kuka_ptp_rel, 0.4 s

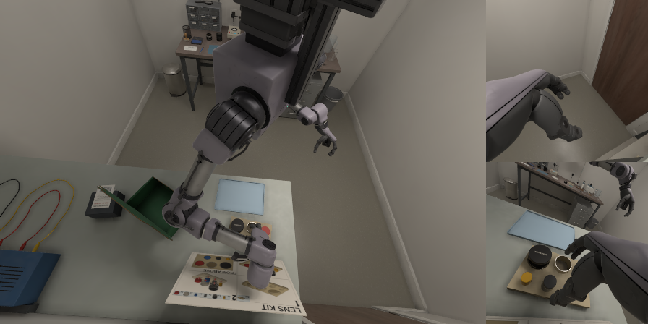R joints -16 36 116 73 -104 -80, 229 -318 102, -20 -4 -98, -27 96 1, 83, tips 15 -3 124, 25 96 125, 5 95 125, -11 40 66, -27 38 59. L joints -43 21 135 10 -45 57, 295 279 156, 20 -49 -85, -88 -47 7, 70, tips 15 -4 124, 24 -89 125, 5 -90 125, -11 -40 66, -27 -38 60. Torso joints 739. Base. Camera 226 -461 938, -26 45 -86, 80 60 7

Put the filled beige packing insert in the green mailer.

R: PTP_REL {A1 0.77, A2 -3.51, A3 -3.90, A4 -3.99, A5 -0.59, A6 -3.79}
R: GRIP(82.5)
L: GRIP(69.5)
